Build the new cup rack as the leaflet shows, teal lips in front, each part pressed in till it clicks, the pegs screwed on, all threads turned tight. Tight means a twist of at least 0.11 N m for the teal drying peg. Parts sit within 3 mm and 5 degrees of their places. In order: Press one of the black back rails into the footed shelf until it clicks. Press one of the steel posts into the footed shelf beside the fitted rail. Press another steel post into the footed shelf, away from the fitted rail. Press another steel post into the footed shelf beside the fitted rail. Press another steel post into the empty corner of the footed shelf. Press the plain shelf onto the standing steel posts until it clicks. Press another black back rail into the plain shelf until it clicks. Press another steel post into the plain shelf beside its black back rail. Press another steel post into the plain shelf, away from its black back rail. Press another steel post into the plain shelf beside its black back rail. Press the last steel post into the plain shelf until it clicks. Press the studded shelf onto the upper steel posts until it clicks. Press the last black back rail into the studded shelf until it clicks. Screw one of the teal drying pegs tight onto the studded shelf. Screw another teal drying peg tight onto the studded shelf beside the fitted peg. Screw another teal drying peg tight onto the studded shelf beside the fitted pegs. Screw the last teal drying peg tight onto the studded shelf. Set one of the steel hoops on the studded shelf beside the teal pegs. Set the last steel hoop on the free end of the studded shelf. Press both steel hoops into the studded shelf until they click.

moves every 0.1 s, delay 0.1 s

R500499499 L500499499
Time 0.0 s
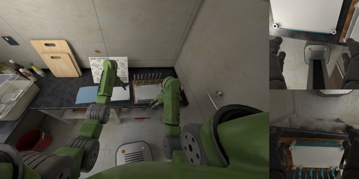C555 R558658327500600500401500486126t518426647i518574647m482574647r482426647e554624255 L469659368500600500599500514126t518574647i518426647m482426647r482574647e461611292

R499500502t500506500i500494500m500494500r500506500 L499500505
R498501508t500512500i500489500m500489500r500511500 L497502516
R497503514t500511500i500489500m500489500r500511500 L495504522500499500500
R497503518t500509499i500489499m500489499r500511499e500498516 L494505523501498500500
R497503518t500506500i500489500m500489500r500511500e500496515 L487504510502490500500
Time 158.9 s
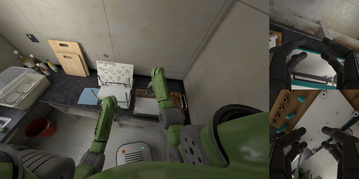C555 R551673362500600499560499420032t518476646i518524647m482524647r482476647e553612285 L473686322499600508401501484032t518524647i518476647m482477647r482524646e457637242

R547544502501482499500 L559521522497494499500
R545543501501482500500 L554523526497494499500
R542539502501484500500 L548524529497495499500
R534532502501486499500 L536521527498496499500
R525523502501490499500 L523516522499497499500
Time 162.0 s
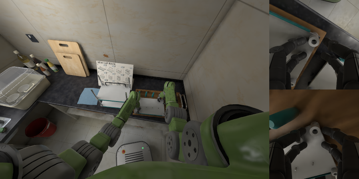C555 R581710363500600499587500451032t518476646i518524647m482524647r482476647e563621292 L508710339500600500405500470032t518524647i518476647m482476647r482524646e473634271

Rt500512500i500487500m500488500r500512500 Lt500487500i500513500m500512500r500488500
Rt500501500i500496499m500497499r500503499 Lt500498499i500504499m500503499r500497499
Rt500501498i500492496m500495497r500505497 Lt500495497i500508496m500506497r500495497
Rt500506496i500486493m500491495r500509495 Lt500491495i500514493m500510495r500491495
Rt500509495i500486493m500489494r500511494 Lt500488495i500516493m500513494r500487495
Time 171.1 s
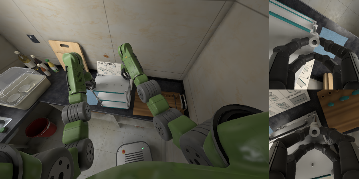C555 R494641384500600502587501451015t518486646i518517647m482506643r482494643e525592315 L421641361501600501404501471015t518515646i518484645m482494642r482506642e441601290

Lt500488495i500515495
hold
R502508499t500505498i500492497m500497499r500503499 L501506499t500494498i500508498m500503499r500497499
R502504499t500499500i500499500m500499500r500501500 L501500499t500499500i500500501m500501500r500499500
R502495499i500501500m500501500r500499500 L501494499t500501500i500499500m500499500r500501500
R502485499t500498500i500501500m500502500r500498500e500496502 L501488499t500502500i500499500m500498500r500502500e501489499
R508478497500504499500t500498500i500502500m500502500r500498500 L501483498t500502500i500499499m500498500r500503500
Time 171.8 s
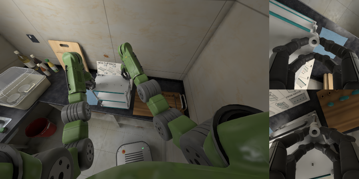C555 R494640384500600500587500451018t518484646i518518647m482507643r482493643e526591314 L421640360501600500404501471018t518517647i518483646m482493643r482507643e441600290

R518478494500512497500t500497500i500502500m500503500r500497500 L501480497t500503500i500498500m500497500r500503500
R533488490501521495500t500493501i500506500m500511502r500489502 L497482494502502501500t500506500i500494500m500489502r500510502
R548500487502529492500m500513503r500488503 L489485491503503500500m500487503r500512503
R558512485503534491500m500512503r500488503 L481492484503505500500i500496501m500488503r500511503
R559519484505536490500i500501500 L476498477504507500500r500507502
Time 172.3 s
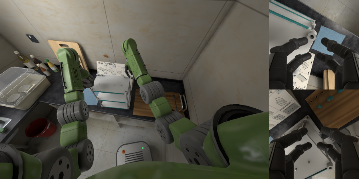C555 R507634380507600501571496430029t518478646i518523647m482516645r482484645e530592310 L419633359500600502404501473028t518523646i518478646m482484644r482516644e440595287

R558525483506537490500m500504501r500496501 L474505469504508500500m500496501r500504501
R556527483507536490500r500498500e519524479 L476509464505508500500e497509468
R555530483509536489500 L478511461505508501500e500511466
R555531483511535489500m500501500r500499500e508520489 L481511461504508501500r500501500e501517469
R555534483512535490500e509512489 L483513460503508501500m500499500e501521472
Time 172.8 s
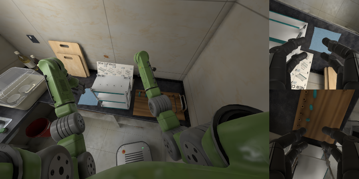C555 R536646372525597503513500401031t518477647i518524647m482523647r482477646e541606298 L406636344501599511401503487031t518524646i518477647m482477646r482523646e438600272

R554532484514534490500 L483511462504508501500
R553535483516533490500e509518484 L483513461503507501500e503518474
R552535483517532490500e507511487 L482511460503507501500e503519476
R552534485518531491500 L482510461503507501500
R553535484520530491500 L482510462503506501500
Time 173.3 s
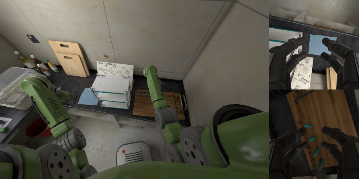C555 R564663364544590504456525414031t518477647i518524647m482524647r482477646e548614286 L396642324502598518400501501031t518524646i518477647m482476646r482523646e439610258

R554534485521530490500 L484509466502505501500
R554533487521530490500e505517490 L486507471502505501500e502507488
R553531489522528491500 L489504478501504501500
R551528490522525491500 L492503484
R544522492519521492500 L495502490500501501500
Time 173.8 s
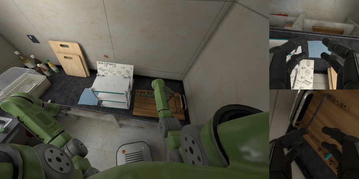C555 R592680358561579506428558462031t518477647i518524647m482524647r482477646e554625277 L387646309502597522401500510031t518524646i518477647m482476646r482523646e441614250

R533515495515515494500
R521508497510508497500
hold
R502500499501501499500
hold
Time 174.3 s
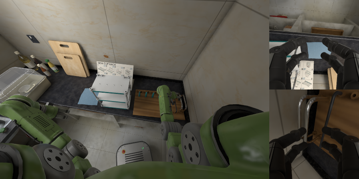C555 R607687355569572508428570494031t518477647i518524647m482524647r482477646e556630274 L386646306502597522401499511031t518524646i518477647m482476646r482523646e441615249

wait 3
R500500499
hold
hold
R500500499
hold
hold
B503508500
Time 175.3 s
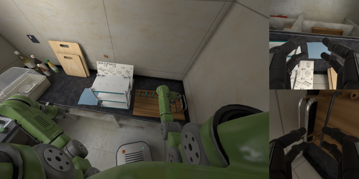C555 R607688355570571507429570494031t518477647i518524647m482524647r482477646e556630275 L386646306502597522401499511031t518524646i518477647m482476646r482523646e441615249

B508522501
B513536501
B515541501
B514537501
B510525501
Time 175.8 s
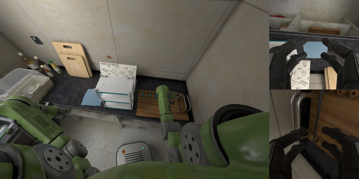C555 R605688355569572508429570494031t518477647i518524647m482524647r482477646e553630275 L384646307501597522401499511031t518524646i518477647m482476646r482523646e438615249

hold
Li500499500
hold
hold
hold
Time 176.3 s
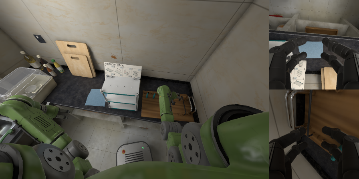C555 R608688355569572507429570494031t518477647i518524647m482524647r482477646e556630274 L387646306501597522401499511031t518524646i518476647m482476646r482524646e442615248

hold
hold
hold
hold
hold
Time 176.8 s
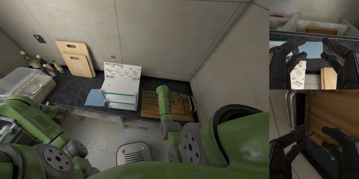C555 R607687355570571507429570494031t518477647i518524647m482524647r482477646e558630274 L386647306502598522401500511032t518524646i518476647m482476646r482524646e443615248

R517510491500504501500 L505507499
R529519484500508500500 L503519500
R538527478499512500500 L501528501
R542528476499513500500 L500530502
R536524479500511499500 L500526501
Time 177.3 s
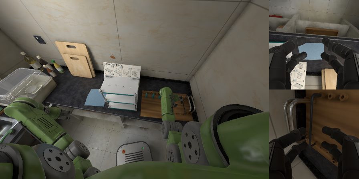C555 R616695350570572500428570501031t518477647i518524647m482524647r482477646e558632276 L386653307502598522401499511032t518524646i518476647m482476646r482524646e442619248

R526517484500507499500 L501518499501501500500
R513508491 L501508498
R505502496500501500500
hold
R499499499
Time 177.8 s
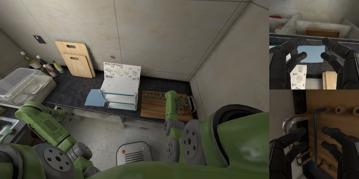C555 R628703342570571491429570509031t518477647i518524647m482524647r482477646e562633278 L386661307502597523401499512032t518524646i518476647m482476646r482524646e443623247

hold
hold
R500499500
R499499500 L499499500
hold
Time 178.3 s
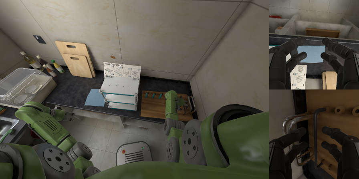C555 R628702342570571491430570509031t518477647i518524647m482524647r482477646e562633278 L387662307502597523401499512032t518524646i518476647m482476646r482524646e443623247

R499499500 L499500499
hold
hold
Rt501505500i500494500m500495500r500505500
hold
Rt500505500i500494499m500495500r500505500
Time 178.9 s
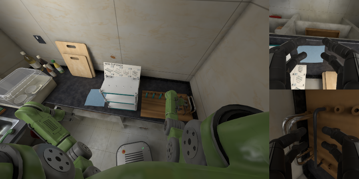C555 R627702343570571491430570509030t518477647i518523647m482523647r482477647e562633278 L386662307502597523401499512032t518524646i518476647m482476646r482524646e443623247

Rt500501500i500497499m500498500r500501500
Rt500505499i500492498m500493498r500507498
Rt500501500i500499500m500499500r500501500
Rt500505499i500494498m500493498r500507498
Rt500499501i500502501m500501501r500499501
R501501499
R504505499501500500500
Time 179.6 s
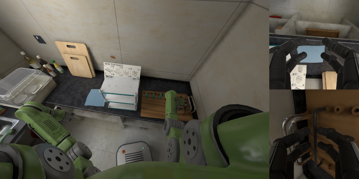C555 R627702343570571491430570509012t519485646i518514645m482514645r482486645e562633278 L386662307502597523401499512032t518524646i518476647m482476646r482524646e443623247

R506508498t500499500
R508509498
R508507498
R507505499
R504504498
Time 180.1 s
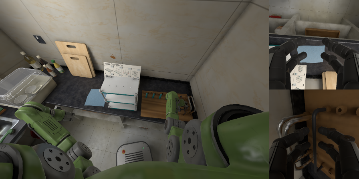C555 R630706342570571492430570509017t519483647i518516647m482516647r482484647e563633280 L386662307502597523401499512032t518524646i518476647m482476646r482524646e443623247

hold
hold
hold
Rt500505500i500495500m500495500r500505500
hold
Rt500505500i500495500m500495500r500505500
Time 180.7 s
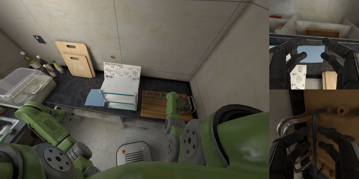C555 R631707342570571492430570509016t519484647i518516647m482516647r482484647e564633280 L386662307502597523401499512032t518524646i518476647m482476646r482524646e443623247

Rt500505500i500495500m500495500r500505500
Rt500505500i500495500m500495500r500505500
Rt500502499i500498499m500498499r500502499
R500500499t500505498i500493497m500493497r500507497
Rt500506496i500491495m500491495r500509495
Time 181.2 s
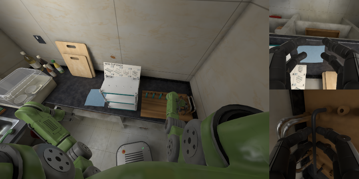C555 R631707342570571492430570509006t519489648i518511648m482511648r482489647e564633280 L386662307502597523401499512032t518524646i518476647m482476646r482524646e443623247

Rt500506497m500491496r500508496
hold
Ri500492497m500492497
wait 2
R500495499
R500489499
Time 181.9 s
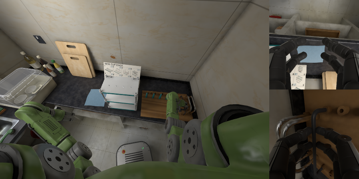C555 R631707342570571492430570509005t519490646i518510646m482510646r482490646e564633280 L386662307502597523401499512032t518524646i518476647m482476646r482524646e443623247

R500484499
R499479499
R496466500499497501500
R490454502498494502500
R482446503498492504500
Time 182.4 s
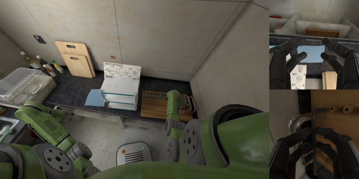C555 R631697342570571493429570508005t519490646i518510646m482510646r482490646e562632276 L386662307502597523401499512032t518524646i518476647m482476646r482524646e443623247

R474442505498491505500
R467442507497490505500
R463444508497489504500
R460448509497488504500
R457451510497488505500
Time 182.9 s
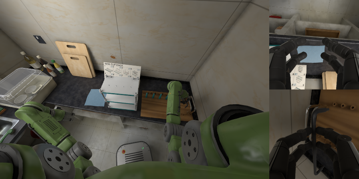C555 R617669346564576502424564492005t519490646i518510646m482510646r482490646e558626270 L386662307502597523401499512032t518524646i518476647m482476646r482524646e443623247

R454454511498487505500
R451456512498486505500
R448460512498485505500
R447463513499485504500
R445466514499484504500
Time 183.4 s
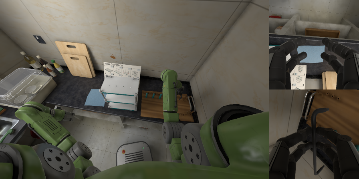C555 R592645353556582514423558471005t519490646i518511646m482510646r482490646e554617270 L386662307502597523401499512032t518524646i518476647m482476646r482524646e443623247

R443469515499483504500e489489511
R442473515500483504500e488491512
R441476515501482503500e487491512
R440479516501481503500
R439483516502481502500
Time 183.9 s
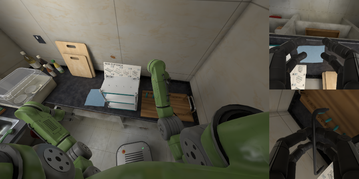C555 R562630361545584529432554449005t519490646i518510646m482510646r482490646e549611275 L386662307502597523401499512032t518524646i518476647m482476646r482524646e443623247

R439486517503480501500
R438489517504479501500
R438492518505479501500
R438495518506478500500
R438499518507478499500
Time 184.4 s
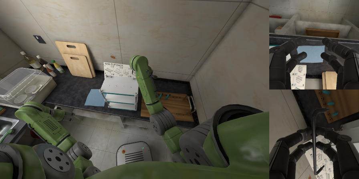C555 R530623371531583547453556432005t519490646i518510646m482510646r482490646e540609281 L386662307502597523401499512032t518524646i518476647m482476646r482524646e443623247

R439501518508478498500
R443504518509479497500
R449505516509481497500
R460505512508485498500
R473504509506489499500
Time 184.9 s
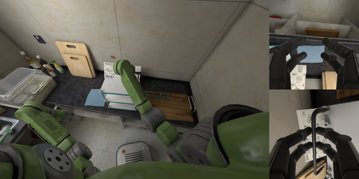C555 R500624382515575565483567427005t519490646i518510646m482510646r482490646e531612285 L386662307502597523401499512032t518524646i518476647m482476646r482524646e443623247

R487502504
R496501501
hold
hold
hold
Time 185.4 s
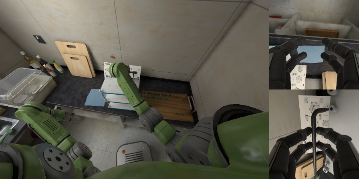C555 R492626385510571570491570430005t519490646i518510646m482510646r482490646e529613285 L386662307502597523401499512032t518524646i518476647m482476646r482524646e443623247

hold
R502499499
R503499498
hold
R502499499
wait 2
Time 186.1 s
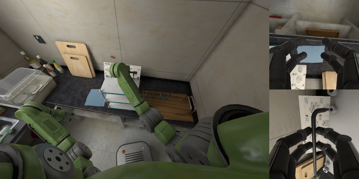C555 R493625385509571570491570430005t519490646i518510646m482510646r482490646e529614285 L386662307502597523401499512032t518524646i518476647m482476646r482524646e443623247

R501500498
R501502498501499500500
R501504497
R501506497501499501500
R501505498
R502505499
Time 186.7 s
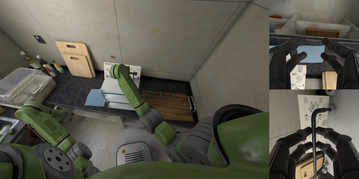C555 R492627384508570571491571430005t519490646i518510646m482510646r482490646e530615283 L386662307502597523401499512032t518524646i518476647m482476646r482524646e443623247

R502505499
R501506499
R501506499
R501505499
Rr500507498
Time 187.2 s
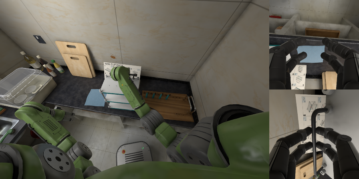C555 R493630384508570571491571430005t519490646i518510646m482510646r482490646e530617283 L386662307502597523401499512032t518524646i518476647m482476646r482524646e443623247

hold
R501500499
hold
Rt500504499i500494498m500494498r500505498
Rt500501499i500498499m500498499r500502499
Rt500499500i500501500m500501500r500499500
Rt500499500r500499500
Rt500498500i500502500m500502500r500498500
Rt500498500i500503500m500503500r500498500
R502499499t500496500i500504500m500504500r500496500
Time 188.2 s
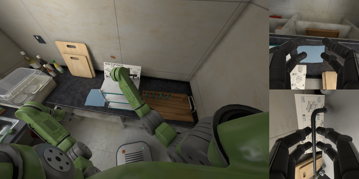C555 R492631384508570571491571430009t519487647i518512647m482512647r482487647e530617283 L386662307502597523401499512032t518524646i518476647m482476646r482524646e443623247

Rt500497500
hold
hold
R500499499498500500500i500501500m500501500
R496497501490500501500
R492495503481500502500
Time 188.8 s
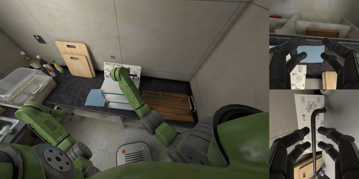C555 R492631384508571570491571430016t519484647i518516647m482516647r482484647e530617283 L386662307502597523401499512032t518524646i518476647m482476646r482524646e443623247

R488493505472500503500
R485493506467500503500
R485491506467500504500
R487493505470500504500
R491493503475500503500
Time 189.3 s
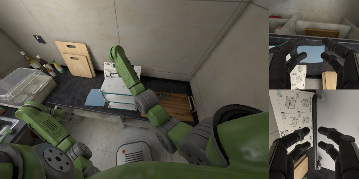C555 R485630386504595530488530405017t519484647i518516647m482516647r482484647e522594304 L386662307502597523401499512032t518524646i518476647m482476646r482524646e443623247

R493493501481500503500
R496494500488500502500
hold
hold
R501499498
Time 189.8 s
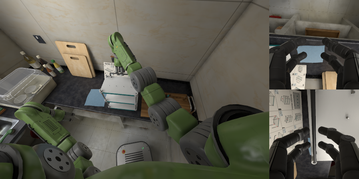C555 R482628386501600499487500401017t519484647i518516647m482516647r482484647e518575318 L386662307502597523401499512032t518524646i518476647m482476646r482524646e444623246

Rt500501500i500499500m500499500r500501500
Rt500505500i500495500m500495500r500505500
hold
Rt500505500i500495500m500495500r500505500
Rt500505500i500495500m500495500r500506500
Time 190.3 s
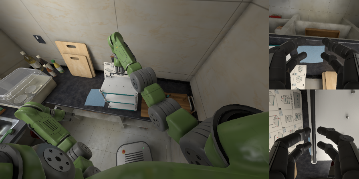C555 R481628386500600500487500401010t519488647i518513647m482513647r482487647e518575318 L386662307502597523401499512032t518524646i518476647m482476646r482524646e444623247

Rt500505500i500495500m500495500r500506500
R502500498t500505500i500495500m500495500r500506500
R502502498t500504500i500495500m500495500r500505500
R502505499t500511495i500484492m500484492r500516492
R502507499t500524485i500465477m500466477r500534477
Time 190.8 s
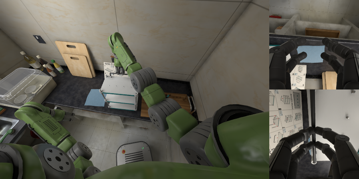C555 R481628386500600500487500401000t519494647i518508647m482508647r482494647e518576318 L386662307502597523401499512032t518524646i518476647m482476646r482524646e444623247

R502508498t500519489i500472483m500472483r500528482
R501508498t500514492i500476486m500476486r500524486
R501509499t500515492i500475486m500475486r500526485
R501510499t500516491i500474484m500474484r500527484
Rt500517491i500473484m500473484r500528483
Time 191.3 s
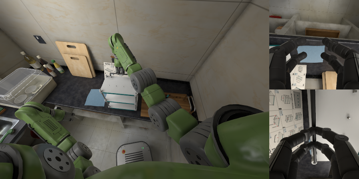C555 R481629387500600501487501401000t519497646i518506647m482506647r482494647e518577319 L386662307502597523401499512032t518524646i518476647m482476646r482524646e443623248

Rt500518490i500471483m500472483r500529482
Rt500519489i500470481m500471481r500530481
Rm500470481r500531480
Rt500520488i500468480m500469480r500532479
Ri500467479m500468479r500533478
R502501498t500516490i500473483m500473483r500527482
R503488498t500499497i500493493m500493493r500507493e500497500
R515480496499503500500t500481501i500515499m500515499r500485499e507498498
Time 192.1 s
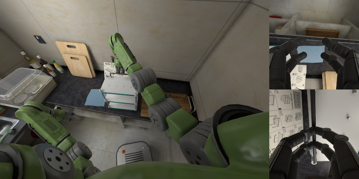C555 R482628387500600500487500401000t519496645i518506646m482505646r482494647e518576319 L386662308502597523401499512032t518524646i518476647m482476646r482524646e443623248

R533478492500507500500t500477501i500522500m500524501r500477501e518502493
R552488487500510500500t500480502 L503497497500500500500
R565497486499513500500i500513502
R569508489499514500500m500505501
R567517492499515500500
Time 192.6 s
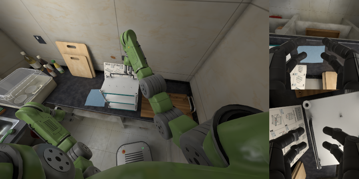C555 R503623382499600500472500404038t518472646i518527646m482527646r482474646e528581314 L387662307502597523401500512032t518524646i518476647m482476646r482524646e443623247

R563528494499516499500r500499500e531521487 Le499501501
R559536496499517499500r500499500
R551545498499518499500
R544552500499518499500
R536558502499518499500
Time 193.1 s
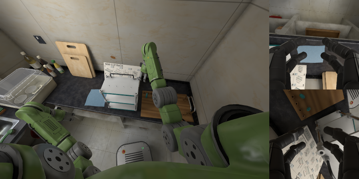C555 R532641380499600499445499417040t518472647i518528647m482528647r482472646e544594306 L386662307502597523401500512032t518524646i518476647m482476646r482524646e443623247

R527562504500519500500
R518564506500520500500
R510566507501521500500
R503564508501520499500
R497560508501520500500
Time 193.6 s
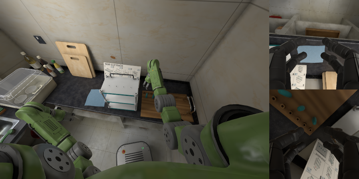C555 R543674383499600498419498441040t518472647i518528647m482528647r482472646e549612307 L386662307502597523401499512032t518524646i518476647m482476646r482524646e443623247

R494548507501517500500
R494535505501512500500
R496519503502507500500
R498507501
hold
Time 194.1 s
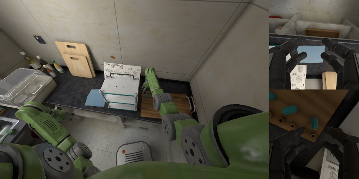C555 R541694386499600498408499461040t518472647i518528647m482528647r482472646e548616311 L386662307502597522401500512032t518524646i518476647m482476646r482524646e443623247

hold
hold
R500499499
hold
R499499499
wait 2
